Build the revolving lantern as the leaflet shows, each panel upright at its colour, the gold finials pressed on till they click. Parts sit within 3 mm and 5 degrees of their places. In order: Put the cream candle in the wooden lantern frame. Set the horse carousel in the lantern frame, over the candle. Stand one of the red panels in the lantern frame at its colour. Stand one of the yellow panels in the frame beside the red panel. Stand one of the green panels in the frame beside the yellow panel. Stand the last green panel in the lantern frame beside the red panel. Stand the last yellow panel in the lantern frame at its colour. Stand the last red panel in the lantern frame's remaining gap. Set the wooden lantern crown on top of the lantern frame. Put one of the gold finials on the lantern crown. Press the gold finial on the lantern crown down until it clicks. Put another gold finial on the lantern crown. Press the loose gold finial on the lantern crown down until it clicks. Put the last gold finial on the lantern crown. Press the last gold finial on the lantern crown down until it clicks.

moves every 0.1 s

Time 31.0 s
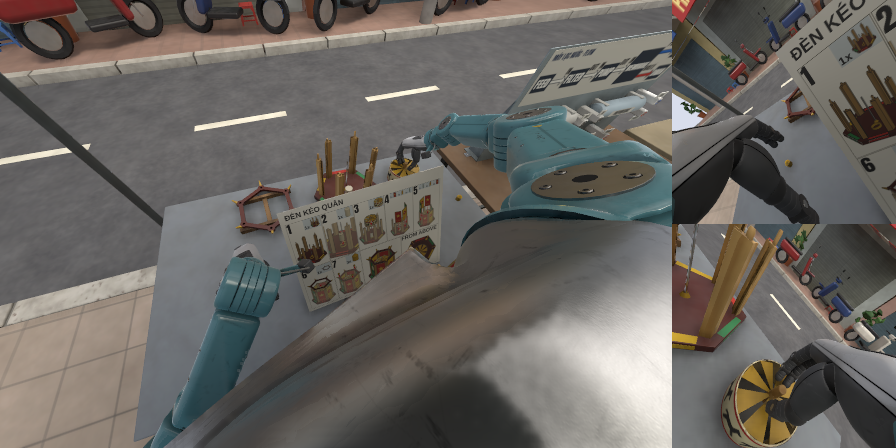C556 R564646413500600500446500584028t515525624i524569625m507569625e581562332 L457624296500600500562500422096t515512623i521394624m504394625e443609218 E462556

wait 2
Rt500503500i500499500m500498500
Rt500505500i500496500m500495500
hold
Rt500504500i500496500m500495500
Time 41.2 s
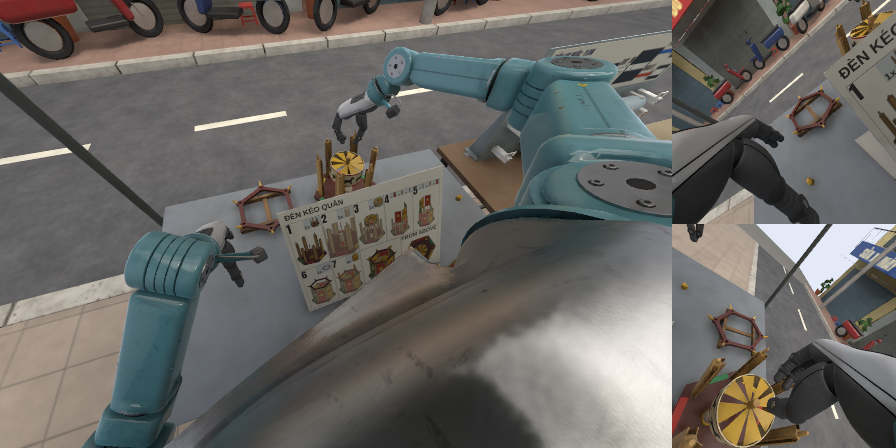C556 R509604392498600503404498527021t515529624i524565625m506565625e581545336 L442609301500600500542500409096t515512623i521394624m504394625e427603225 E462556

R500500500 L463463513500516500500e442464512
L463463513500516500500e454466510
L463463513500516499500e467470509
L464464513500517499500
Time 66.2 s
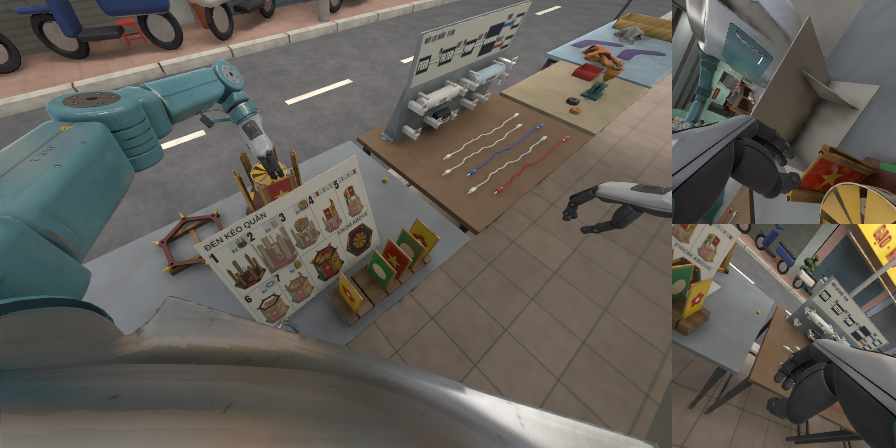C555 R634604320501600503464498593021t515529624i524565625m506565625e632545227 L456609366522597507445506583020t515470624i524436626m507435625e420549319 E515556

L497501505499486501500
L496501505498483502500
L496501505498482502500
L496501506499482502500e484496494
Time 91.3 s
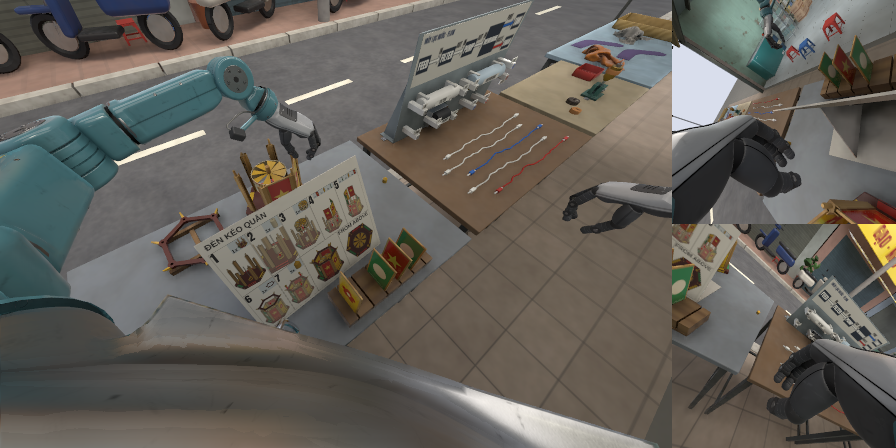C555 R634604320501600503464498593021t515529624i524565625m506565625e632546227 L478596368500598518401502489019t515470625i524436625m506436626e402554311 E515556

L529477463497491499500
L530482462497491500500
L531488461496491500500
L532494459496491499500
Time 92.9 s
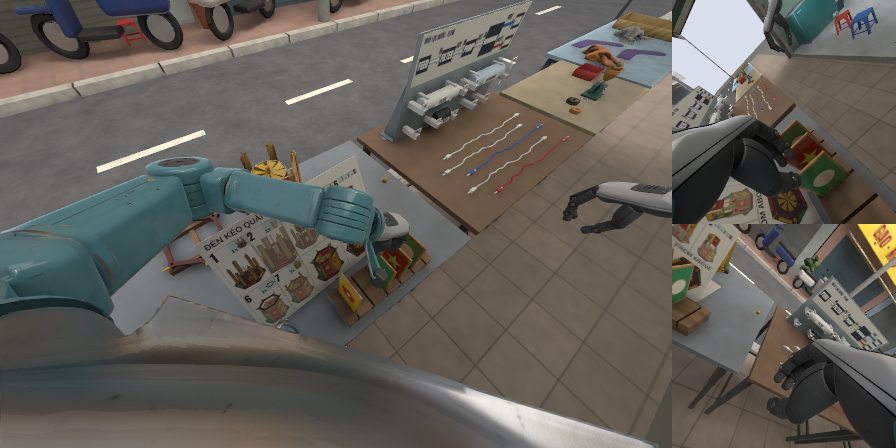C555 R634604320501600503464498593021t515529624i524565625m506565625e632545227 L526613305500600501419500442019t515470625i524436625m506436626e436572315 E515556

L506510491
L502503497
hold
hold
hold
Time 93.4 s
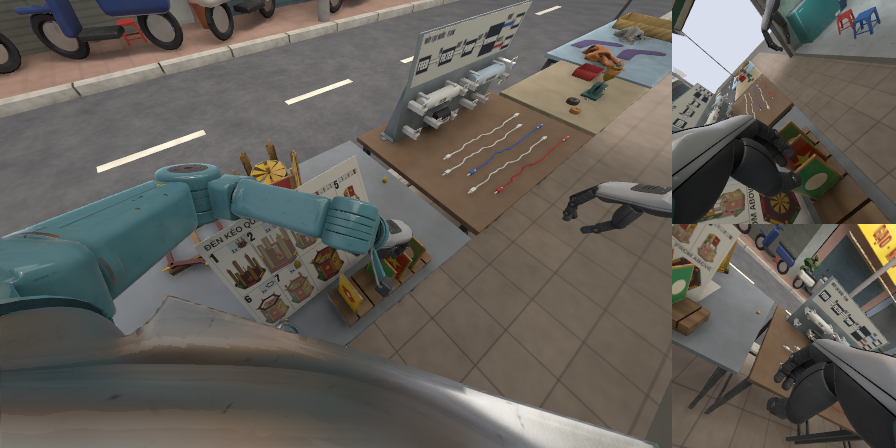C555 R634604320501600503464498593021t515529624i524565625m506565625e632545227 L527615304500600500419500441019t515470625i524436625m506436626e438575314 E515556

L500506501500500501500t500497500i500503500m500502500
L501512501
L501514500500500501500
L501514500e500503498
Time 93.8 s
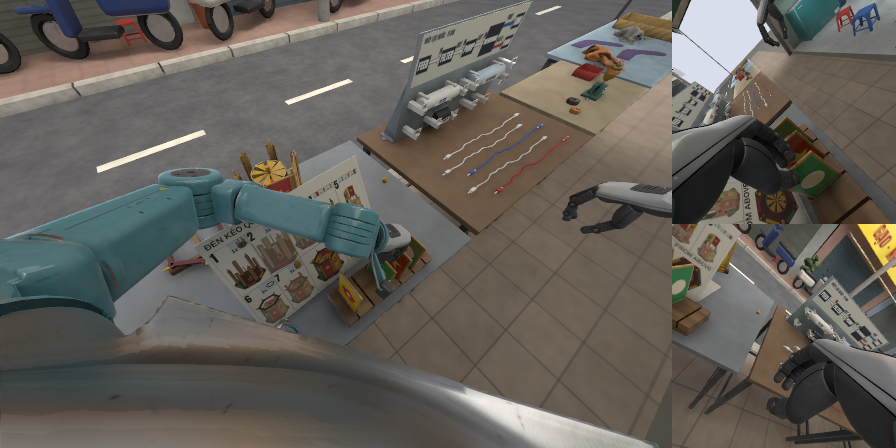C555 R634604320501600503464498593021t515529624i524565625m506565625e632545227 L527619304498600500419499441014t515468625i524439626m506438626e438576313 E515556

L500514500
L500512500
L500508500
hold
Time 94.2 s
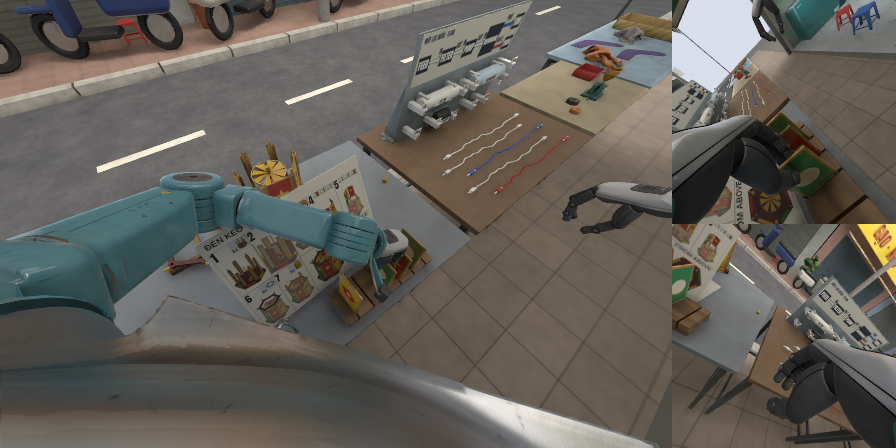C555 R634604320501600503464498593021t515529624i524565625m506565625e632545227 L527624304498600500419499441014t515468625i524439625m506438626e438578312 E515556

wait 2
Lt500493500i500505500m500506500
hold
Lt500493500i499506500m500506500
Lt500493499i499506499m500506499
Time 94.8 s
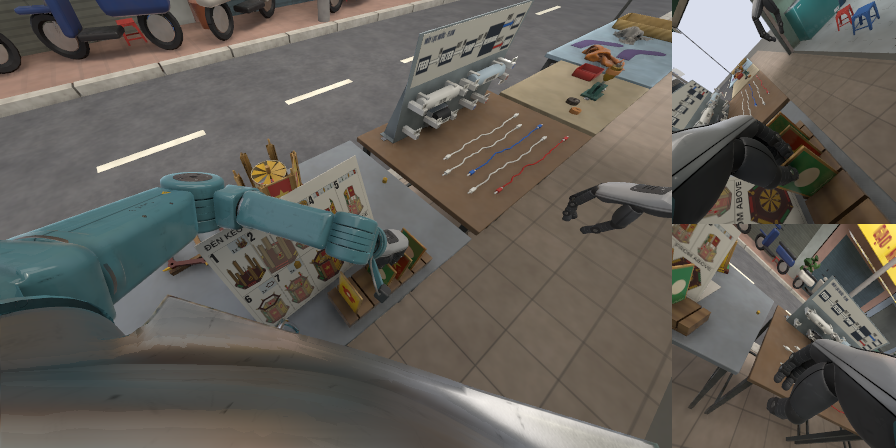C555 R634604320501600503464498593021t515529624i524565625m506565625e632545227 L527624304498600500419499441003t515462625i524444626m506444626e438578312 E515556

Li500506499m500506499
Lt500494498i500502499m500502499
Lt501491497i499502499m500502498
hold
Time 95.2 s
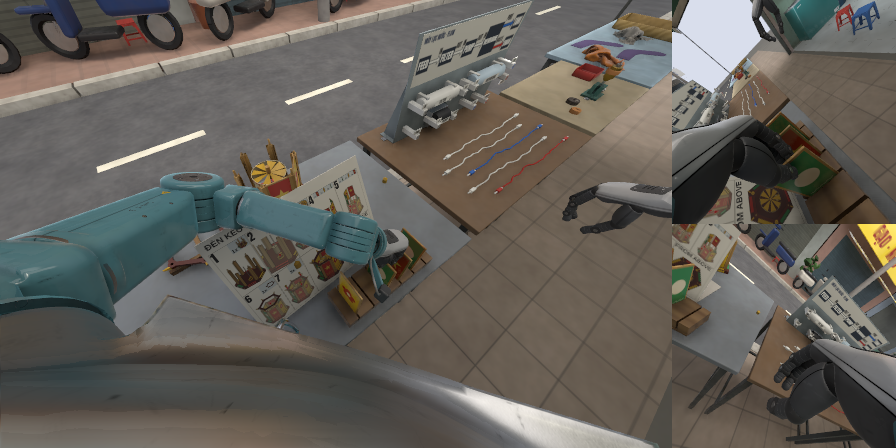C555 R634604320501600503464498593021t515529624i524565625m506565625e632545227 L527624304498600500419499441000t515460625i524445626m507445626e438578312 E515556

hold
L498497499500500499500
L497493498
L497487499500500499500
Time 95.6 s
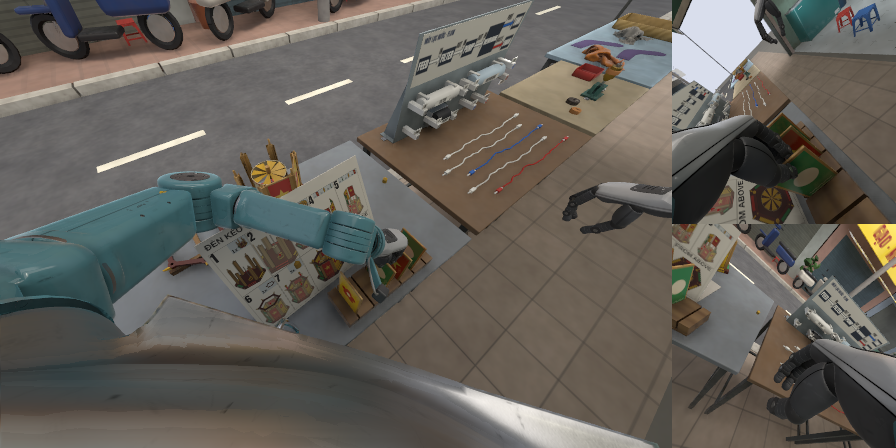C555 R634604320501600503464498593021t515529624i524565625m506565625e632545227 L526622304499600500419499441000t515460625i524445626m507444625e437578312 E515556

L499481500
L500477500
L501475500
L500476500
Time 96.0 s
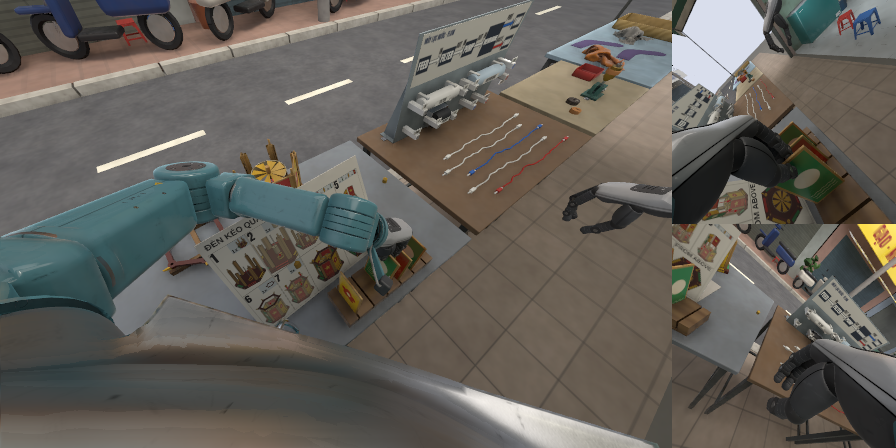C555 R634604320501600503464498593021t515529624i524565625m506565625e632545227 L526612304500600500419500441000t515460625i524445626m507444625e438574314 E515556

L500479500
L500488500
L500496500
hold
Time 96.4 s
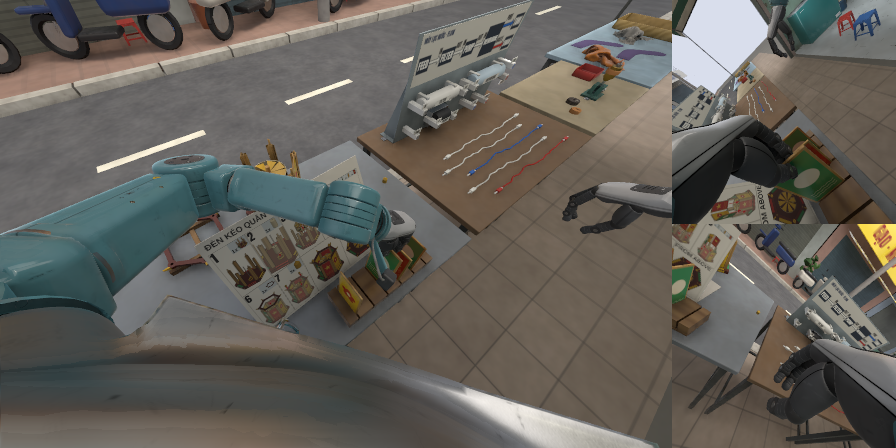C555 R634604320501600503464498593021t515529624i524565625m506565625e632545227 L526607304500600500419500441000t515460625i524444626m507444625e439571315 E515556

hold
hold
L496490506500499500500e497491504
L491478512500497500500e492483507
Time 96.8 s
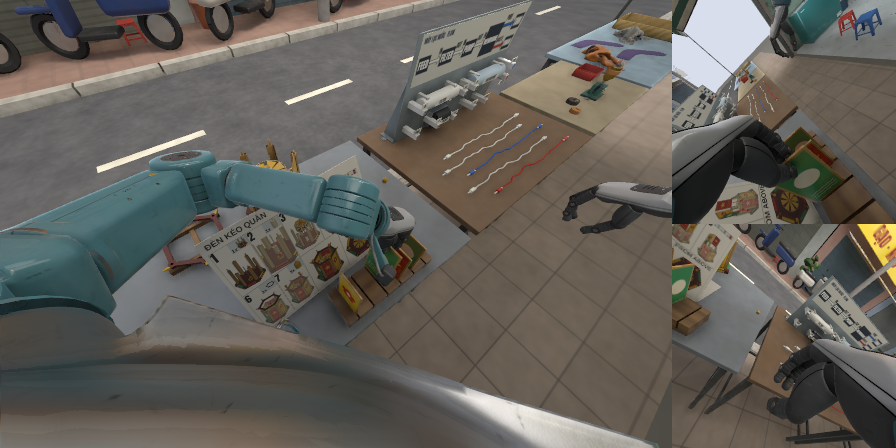C555 R634604320501600503464498593021t515529624i524565625m506565625e632545227 L525604306500600500420500440000t515460625i524444626m507444625e438570316 E515556

L486466518500496500500
L484459522500496500500
L482456524501496500500
L482456524501495500500
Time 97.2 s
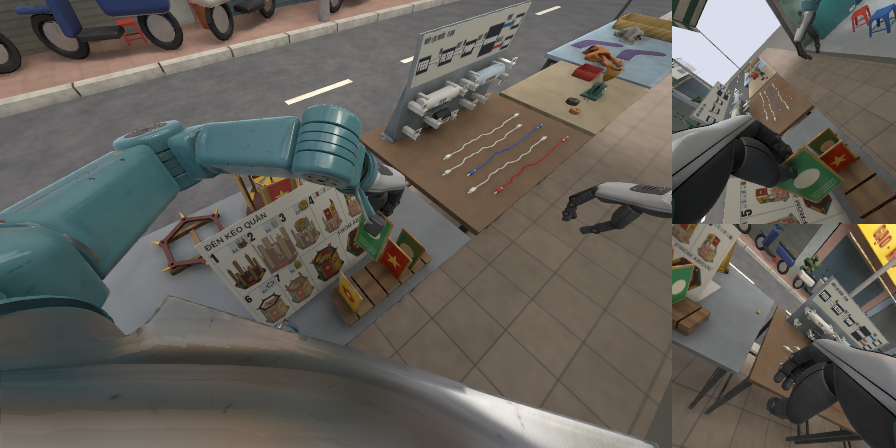C555 R634604320501600503464498593021t515529624i524565625m506565625e632546227 L518587315500600501424501435000t515460625i524444626m507444625e432560319 E515556

L482456524500495499500
L482455524500495500500
L482456525500495500500
L481457526500495500500
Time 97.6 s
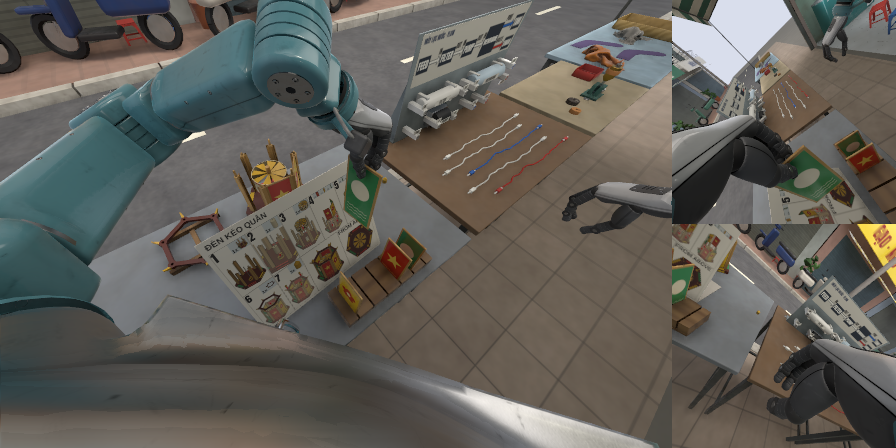C555 R634604320501600503464498593021t515529624i524565625m506565625e632546227 L510568325501600501429501430000t515460625i524444626m507444625e426549321 E515556

L479461529500495500500e485476500
L476466532500495500500e482480498
L473475536500495499500e480487495
L471484540501495499500
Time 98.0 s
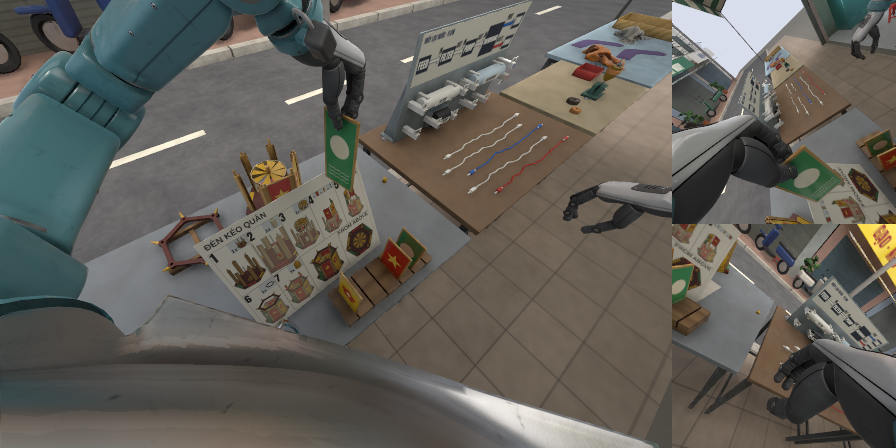C555 R634604320501600503464498593021t515529624i524565625m506565625e632545227 L499555340502600500434502425000t515460625i524444626m507444625e419541320 E515556

L469493543501495500500
L468498543501495500500
L468500543501495500500
L468501543500495500500
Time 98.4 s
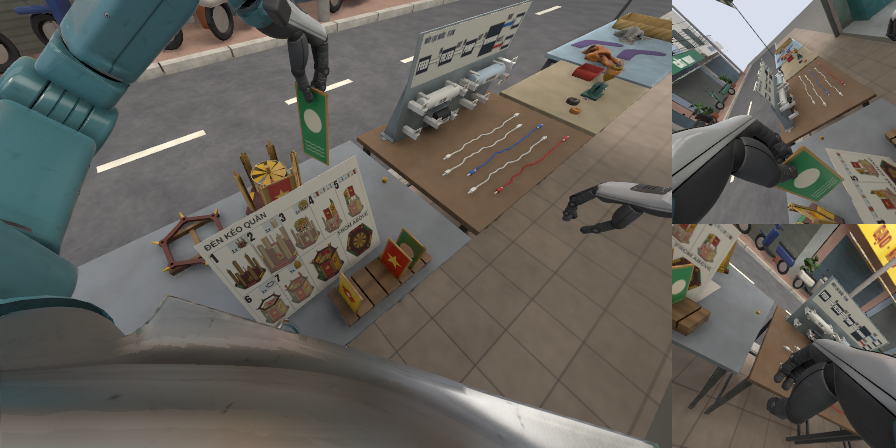C555 R634604320501600503464498593021t515529624i524565625m506565625e632545227 L486553359502600501440502420000t515460625i524444626m507444625e411541317 E515556

L469505543500495500500
L469509542501495500500
L469514541501495500500
L470518540501495500500
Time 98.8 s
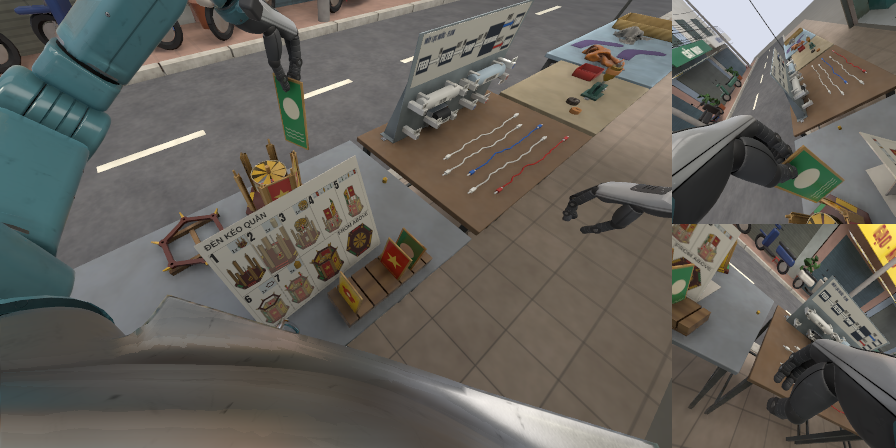C555 R634604320501600503464498593021t515529624i524565625m506565625e632545227 L472558377502600501446502416000t515460625i524444626m507444625e408543315 E515556

L471522540501495500500
L472523539501495499500
L473525537501496499500
L474524535501496500500
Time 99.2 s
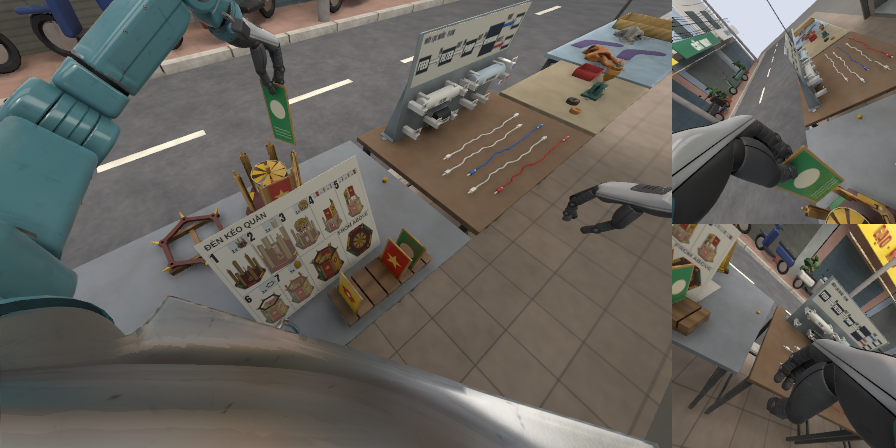C555 R634604320501600503464498593021t515529624i524565625m506565625e632545227 L460568393503600502452503413000t515460625i524444626m507444625e408546315 E515556

L479520529501496500500
L485514521501497500500
L492507511
hold
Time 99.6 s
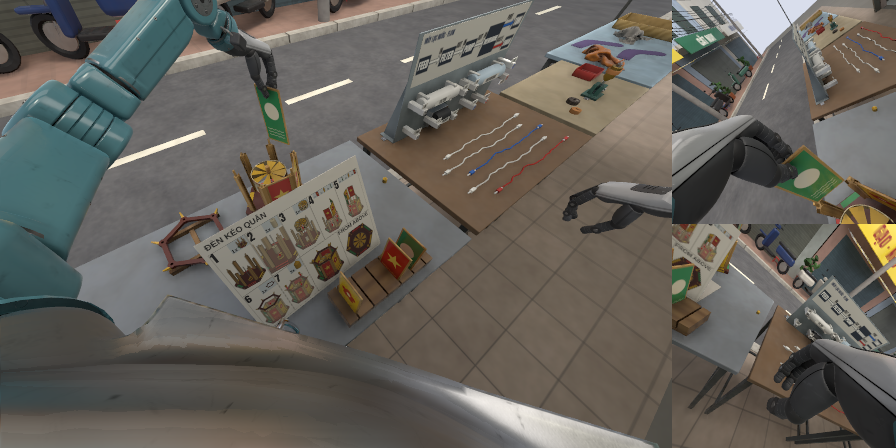C555 R634604320501600503464498593021t515529624i524565625m506565625e632545227 L454573401503600502455504411000t515460625i524444626m507444625e411547317 E515556

L500500500
hold
hold
hold
hold
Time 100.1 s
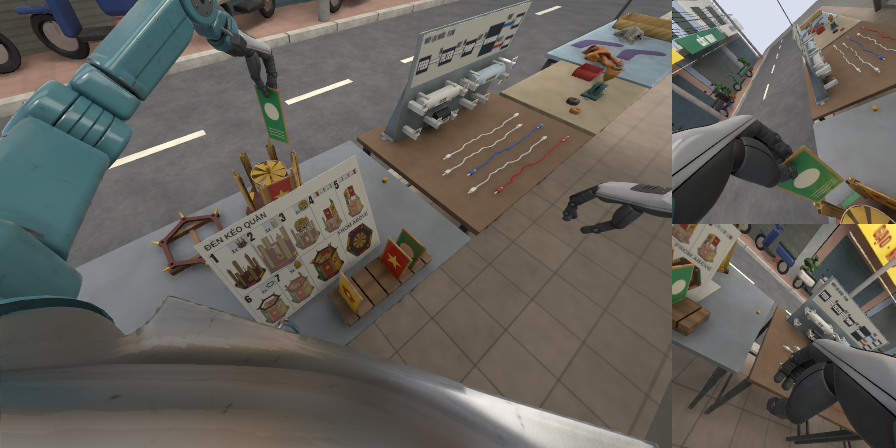C555 R634604320501600503464498593021t515529624i524565625m506565625e632545227 L454574401503600503455504411000t515460625i524444626m507444625e411547317 E515556

L501505500
L501511500e498502499
L501514501
L501514500
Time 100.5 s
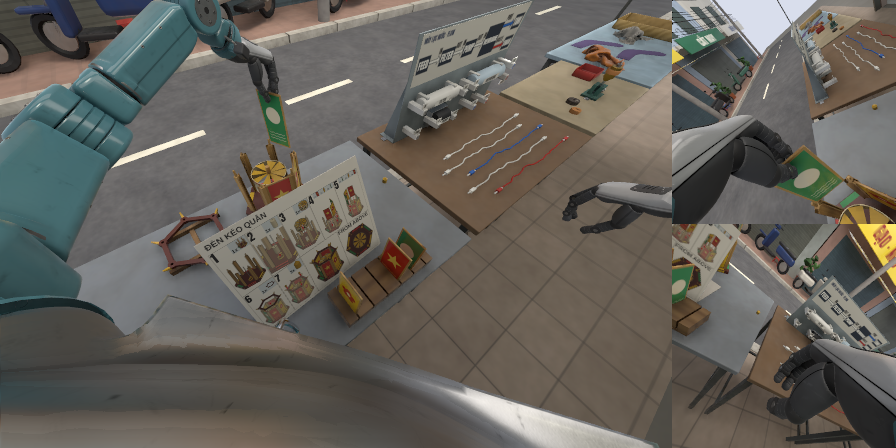C555 R634604320501600503464498593021t515529624i524565625m506565625e632545227 L455577401503600503455504411000t515460625i524444626m507444625e411548316 E515556

L501513500
L500511500
L500510500
L500510500
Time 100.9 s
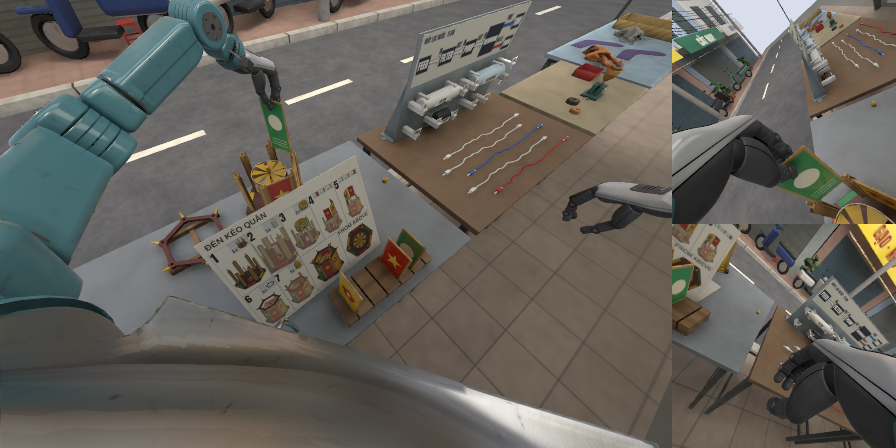C555 R634604320501600503464498593021t515529624i524565625m506565625e632546227 L455582401503600503455504411000t515460625i524444626m507444625e410551316 E515556

hold
hold
L500500500
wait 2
L500510500t501494498m499504499
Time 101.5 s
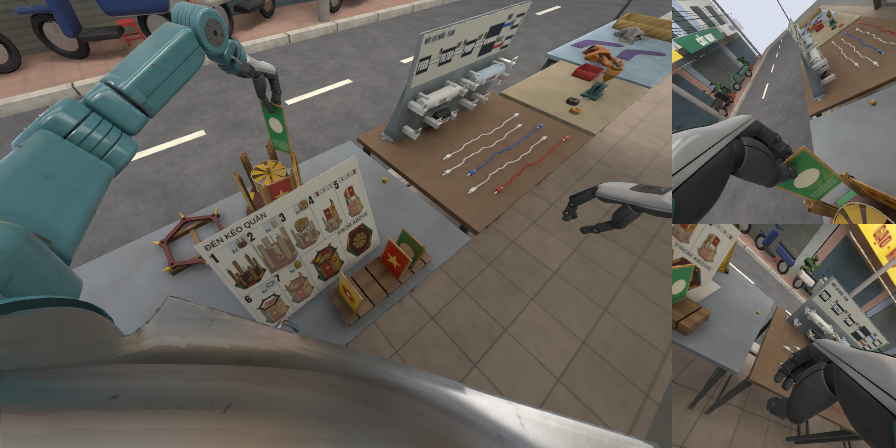C555 R634604320501600503464498593021t515529624i524565625m506565625e632546227 L455584401503600503455504411000t515460625i524444626m507444625e410551315 E515556

L500520500
L500526500
L500529500500499499500
L500533500
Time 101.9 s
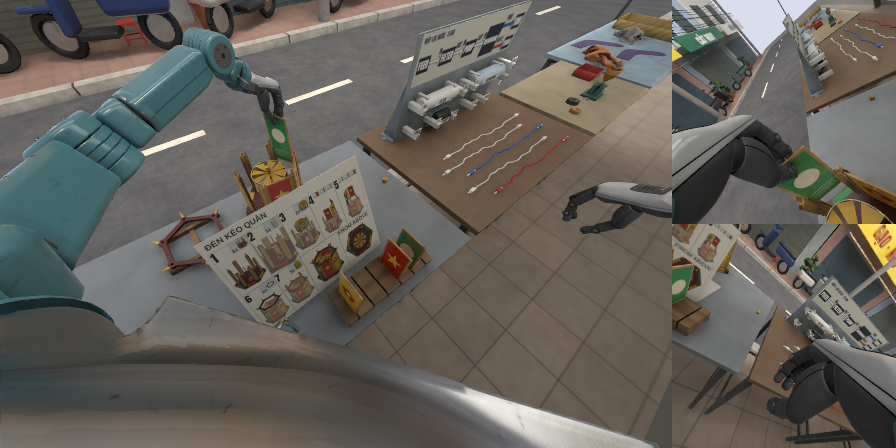C555 R634604320501600503464498593021t515529624i524565625m506565625e632546227 L455594401504600503455504411000t515460625i524445626m506445626e410556314 E515556

L500534500500500500500
L500535500
L500535500
L500531500
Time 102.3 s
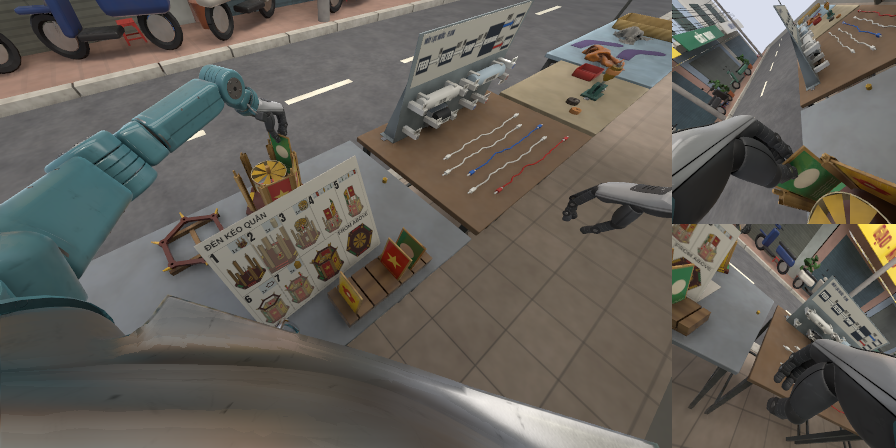C555 R634604320501600503464498593021t515529624i524565625m506565625e632546227 L455609401504600503455504411000t515460625i524445626m506445626e412562313 E515556

L500527500
L500521500
L500515500e502503500
L500512499
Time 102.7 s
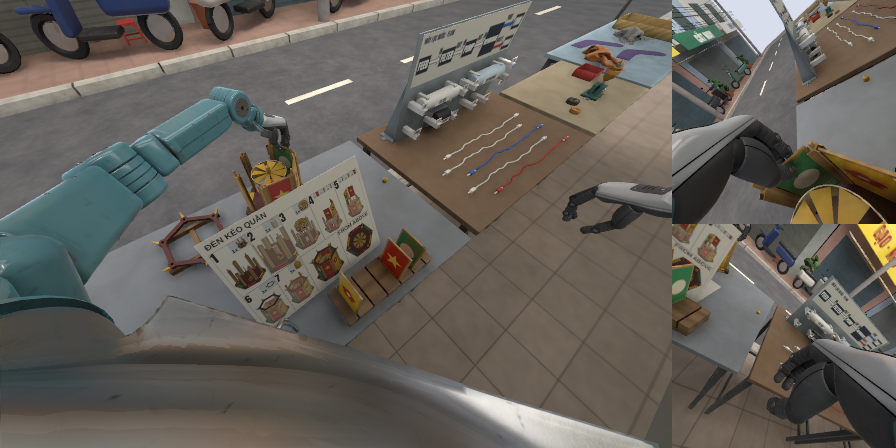C555 R634604320501600503464498593021t515529624i524565625m506565625e632546227 L455619401504600503455504411000t515460625i524445626m506445626e414566313 E515556

L500510500
L500507500
hold
hold
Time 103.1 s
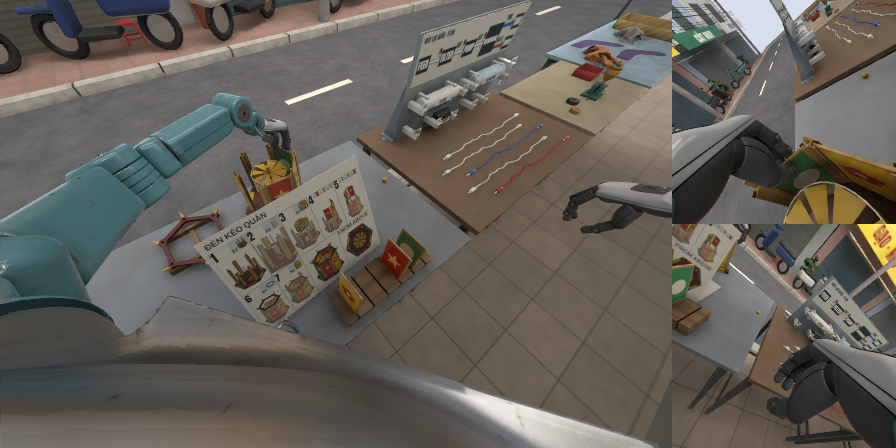C555 R634604320501600503464498593021t515529624i524565625m506565625e632545227 L455621401504600503455504411001t515460625i524445625m506445626e414566313 E515556

Lt500497499i500502499m500502499
L500500500t500501500i500501500m500501500
Li500499500m500499500
L500498500t500501500i500498500m500498500
L499492500t500502500i500497500m500497500
L500485500t500503500i500496500m500497500
L500481500t500509500i500492500m500492500
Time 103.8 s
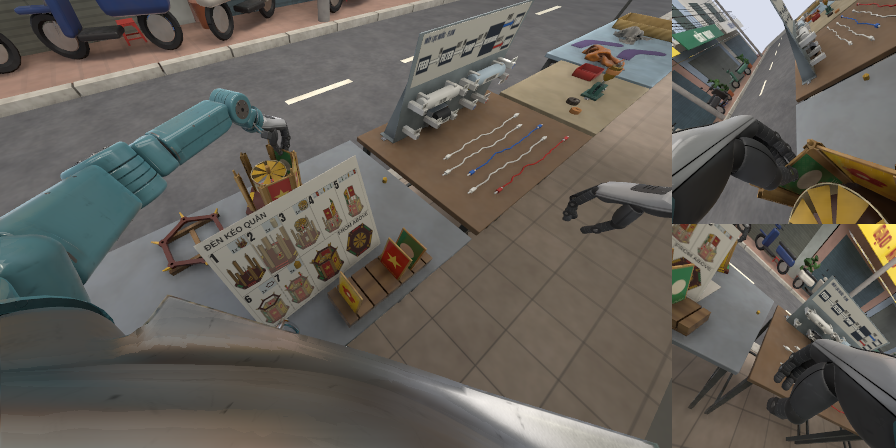C555 R634604320501600503464498593021t515529624i524565625m506565625e632545227 L455618401504600503455504411006t515463625i524442626m506442626e413565313 E515556

L500480500i500494500m500494500
L500481500
L500484500i500499500
L500491500m500500499
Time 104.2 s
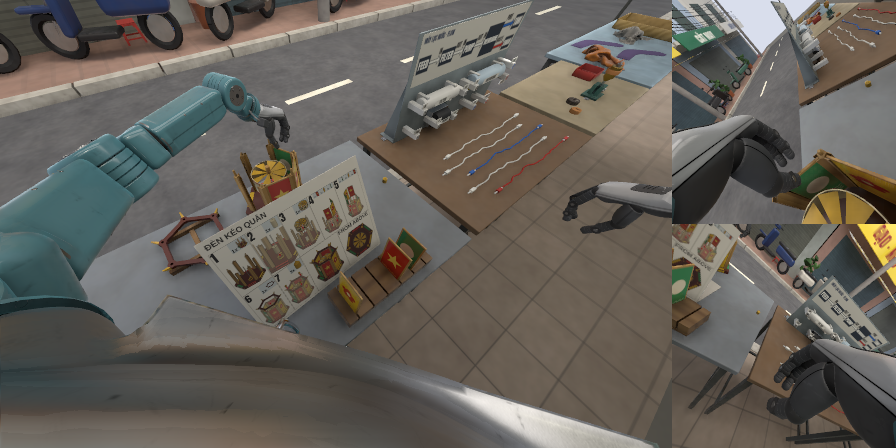C555 R634604320501600503464498593021t515529624i524565625m506565625e632545227 L455611401504600503455504411019t515470625i524436626m506436626e412562313 E515556

hold
hold
hold
L508495493500501501500
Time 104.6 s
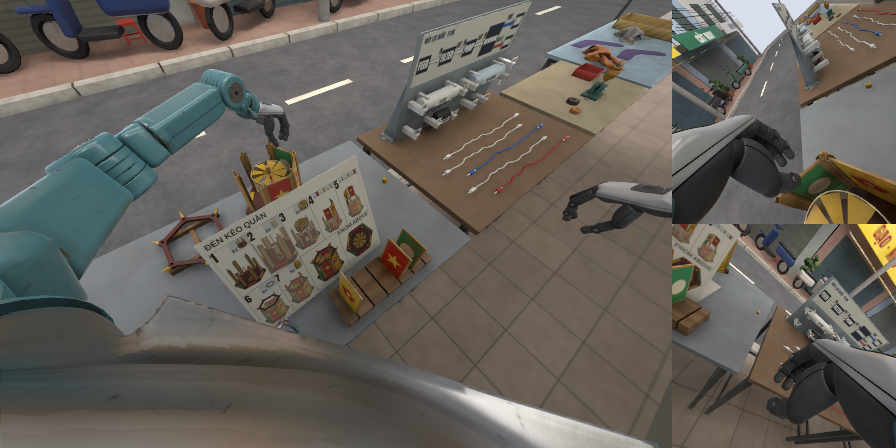C555 R634604320501600503464498593021t515529624i524565625m506565625e632545227 L455609401503600503455504411020t515471625i524436625m506436625e412562313 E515556

L517488485501503501500
L526481477501504502500
L531478472501504502500
L535476470501505502500e496492501
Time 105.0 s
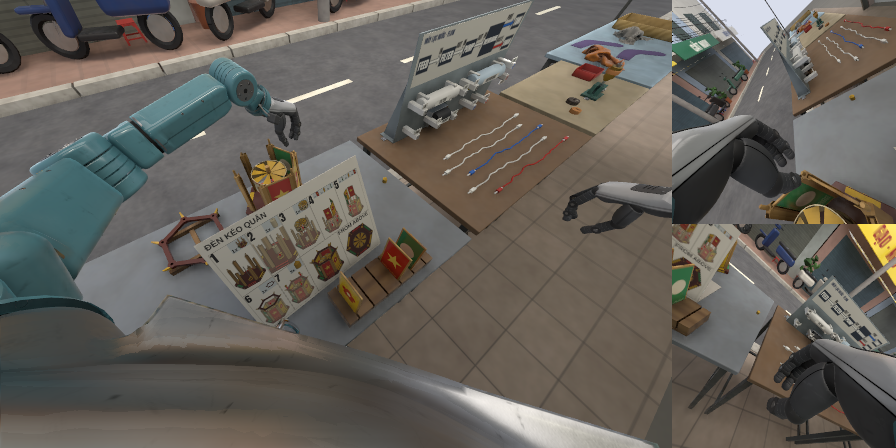C555 R634604320501600503464498593021t515529624i524565625m506565625e632545227 L467601390501600505450504414020t515471625i524436625m506436625e408561312 E515556

L535476469500505503500
L535478468500505503500
L536481467500506502500
L537485467501506502500
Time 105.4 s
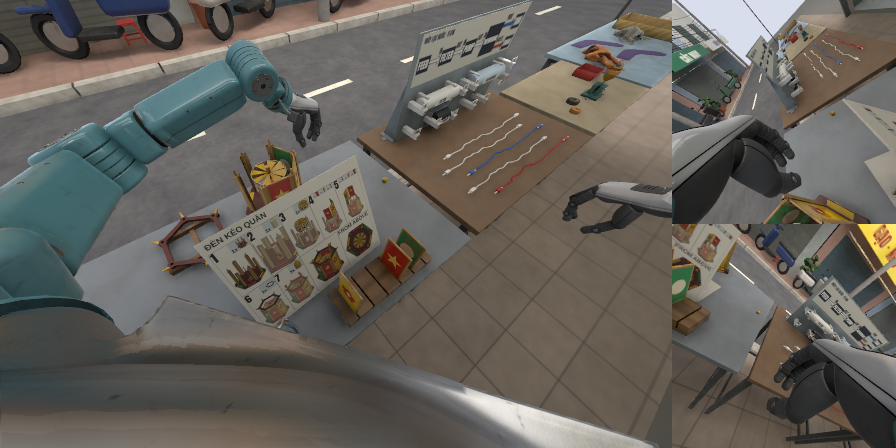C555 R634604320501600503464498593021t515529624i524565625m506565625e632545227 L482592376497600506443503418020t515471625i524436625m506436625e410559313 E515556

L538488467501505502500
L539493466501505503500
L539498465501506503500
L539500465501506502500
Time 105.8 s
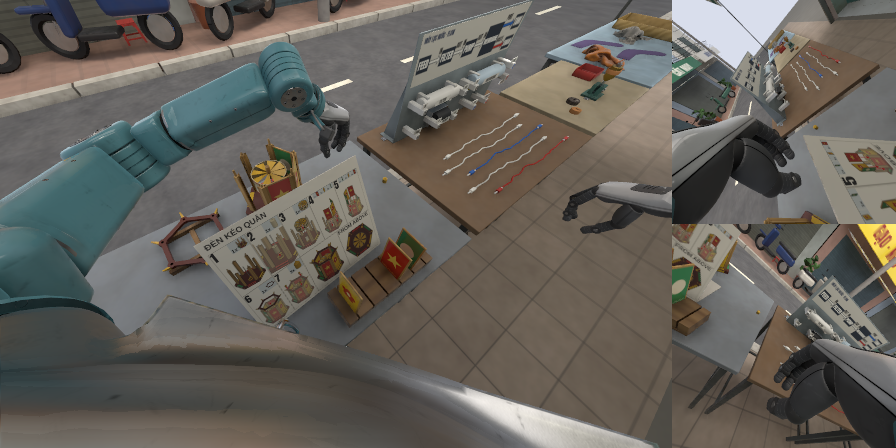C555 R634604320501600503464498593021t515529624i524565625m506565625e632545227 L498590362494599508436503423020t515471625i524436625m506436625e417559316 E515556

L539500465501505502500e526501507
L539502465501505502500e529500507
L539503466501505502500
L538509466501505502500
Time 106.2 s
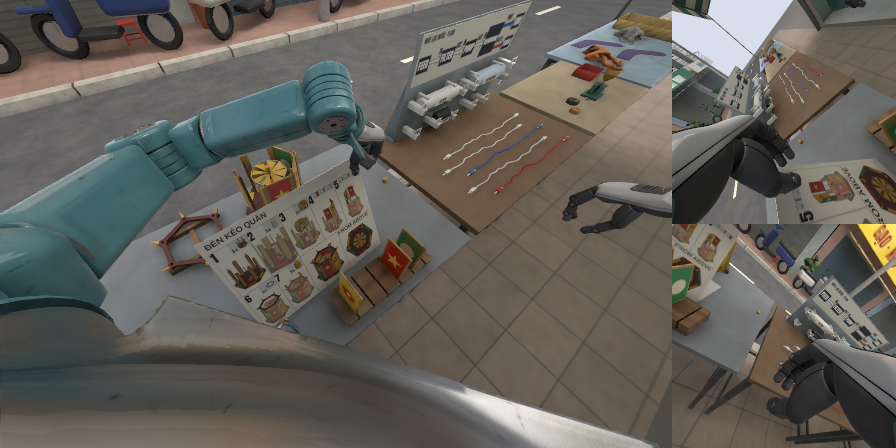C555 R634604320501600503464498593021t515529624i524565625m506565625e632545227 L515591347491599511431502428020t515471625i524436625m506436625e430560319 E515556

L537515467501505502500
L535521468501506502500
L534524469502506502500
L533526470502505502500
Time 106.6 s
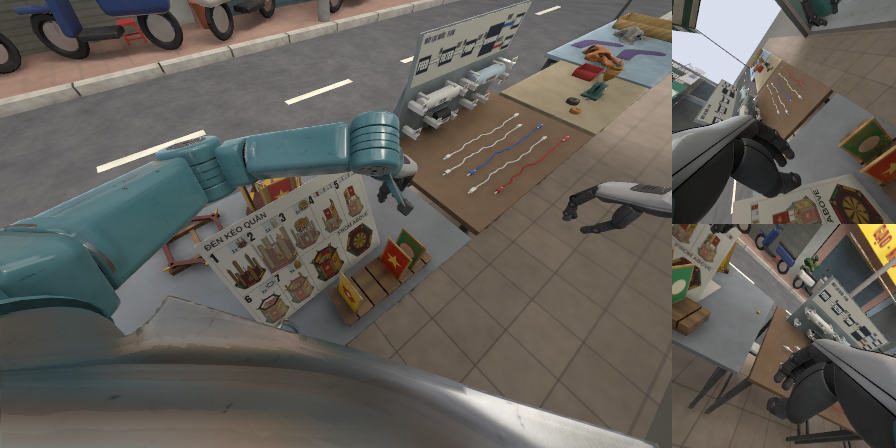C555 R634604320501600503464498593021t515529624i524565625m506565625e632545227 L530600333489598514425501434020t515471625i524436625m506436625e444565318 E515556

L533528471502505502500
L532528471502505502500e531511491
L530527472501505502500e529509490
L524522478501504501500
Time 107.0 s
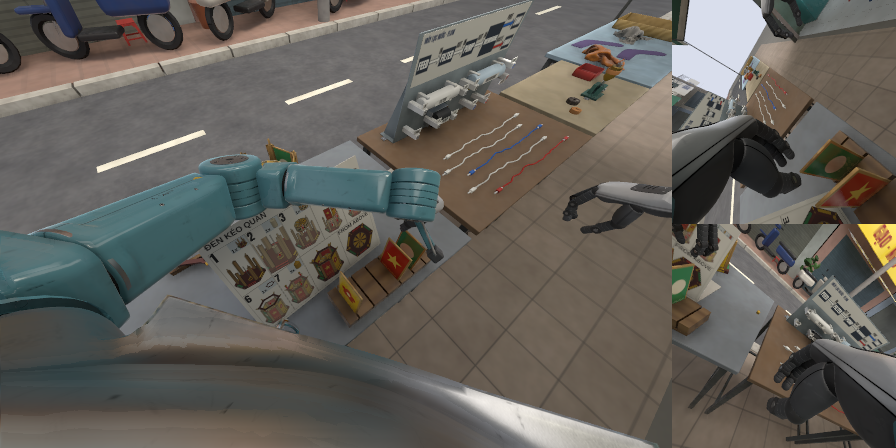C555 R634604320501600503464498593021t515529624i524565625m506565625e632545227 L544611321487598517421500439020t515471625i524436625m506436625e457570314 E515556

L517516484501503501500
L509509492
hold
L500500500
hold
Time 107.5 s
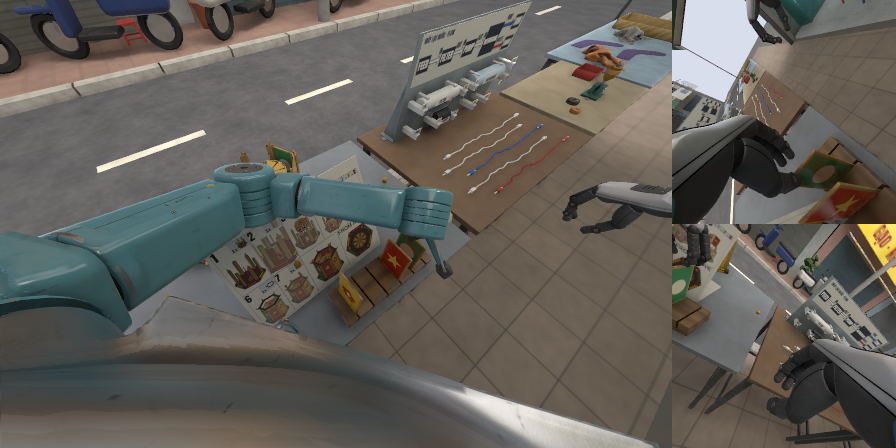C555 R634604320501600503464498593021t515529624i524565625m506565625e632545227 L547615318486597518419500441020t515471625i524436625m506436625e462572312 E515556

hold
hold
L501506501t500497499i500501500
L501512502499501501500t501493498i500503499m500502499
L501514501t500498500i500501500m500501500
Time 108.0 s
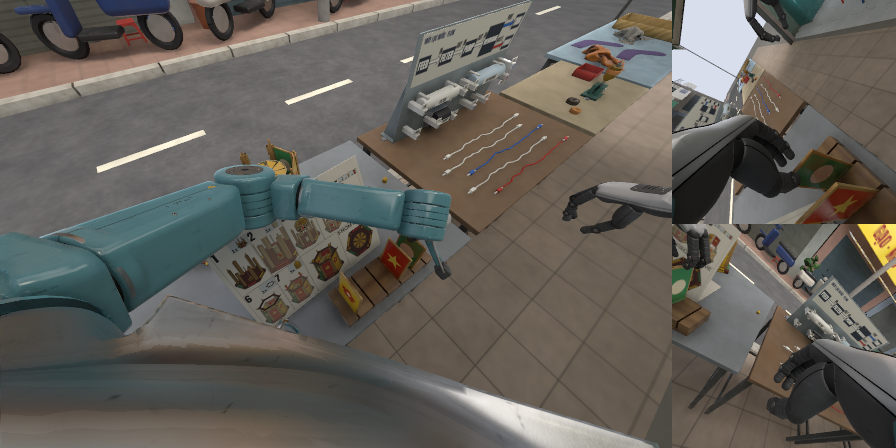C555 R634604320501600503464498593021t515529624i524565625m506565625e632545227 L547617319486597518419499441017t515468624i524437625m506436625e462573311 E515556

L501515500t500496499i500502499m500502499
L500514500t500497500
L500512500t500496499i499502500m500502500
L500507500m500501500
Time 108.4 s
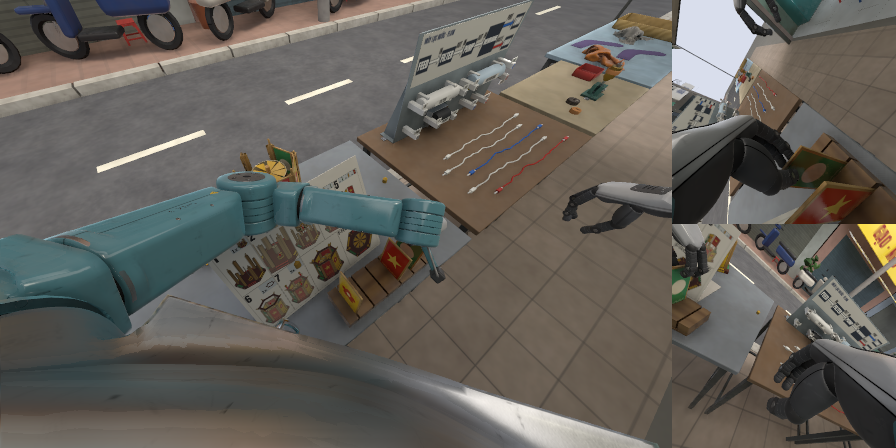C555 R634604320501600503464498593021t515529624i524565625m506565625e632545227 L547623319486597517419498441011t515464624i524439625m506438624e462576310 E515556

Lt500503501i500499501m500500501
L500500500i501500500
hold
Lt500499500i500503500m500502500
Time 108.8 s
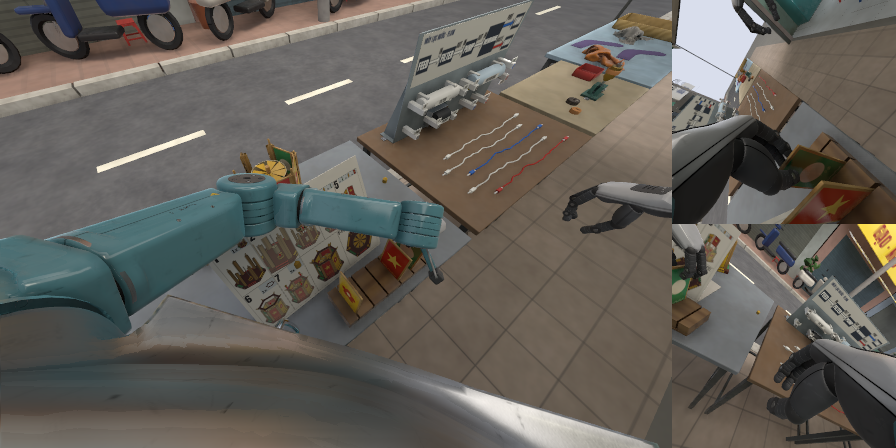C555 R634604320501600503464498593021t515529624i524565625m506565625e632545227 L547624319486597517419499441013t515467624i524439625m506438625e462576310 E515556

Lt500495500i500504500m500505500
Li500504500
Lt500496500i500505500m500505500
Lt500496500i500505500m500505500
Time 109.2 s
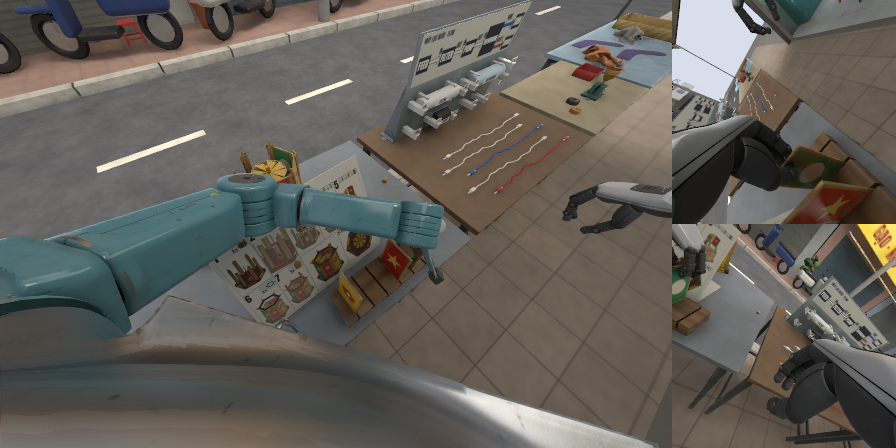C555 R634604320501600503464498593021t515529624i524565625m506565625e632545227 L547624319486597517419499441003t515462624i524444625m506444625e462576310 E515556

Lt500496500i500505500m500505500
Lt500501500i500501500m500505500
Lt500496498i499502499m500501499
Lt500493497m500501498
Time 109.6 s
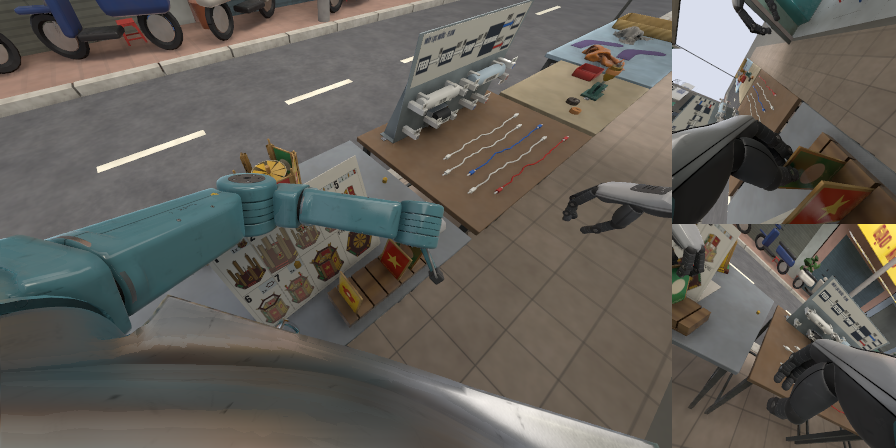C555 R634604320501600503464498593021t515529624i524565625m506565625e632545227 L547623319486597517419499441001t515463625i524446625m507446626e462576310 E515556

Lt500492497i499502499
Lt500492498i499503499m500503499
Lt501493498
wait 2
L499497499501499499500
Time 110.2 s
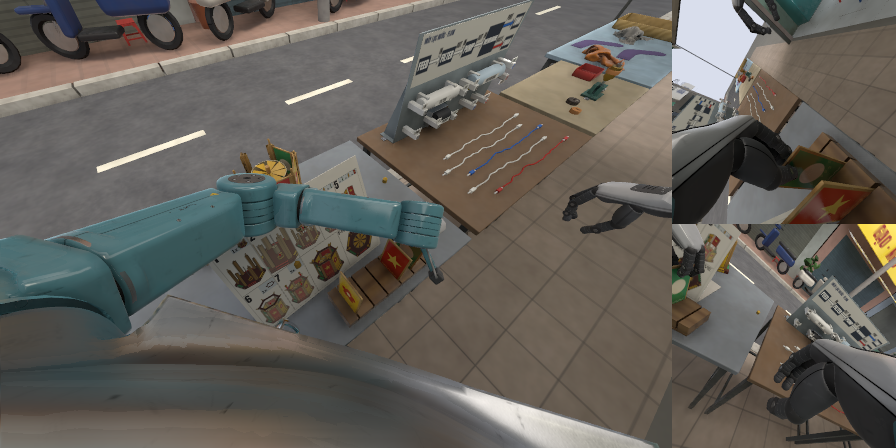C555 R634604320501600503464498593021t515529624i524565625m506565625e632545227 L547624319486597517419499441000t515461624i524446625m507446626e462576310 E515556

L498493498
L498487499
L499481500
L500477500e501488506
